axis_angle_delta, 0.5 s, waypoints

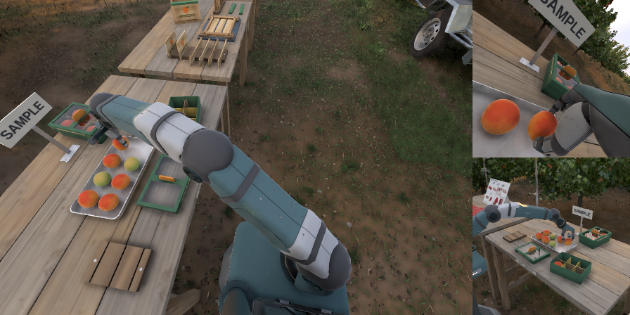R 340 700 59, 0 0 -100, 39 92 0, 30, tips 15 15 124, 16 76 125, 6 44 68. Base. Camera 9 186 594, 53 9 -84, 17 -98 0

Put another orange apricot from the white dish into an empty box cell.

position: 5.0 -7.1 5.5; rotation: -0.11 -0.36 -0.93 4.1; gripper: 1.5; thumb: 0.0 0.6 -0.1; index: 0.1 -0.6 -0.1; middle: 0.0 0.0 -0.3
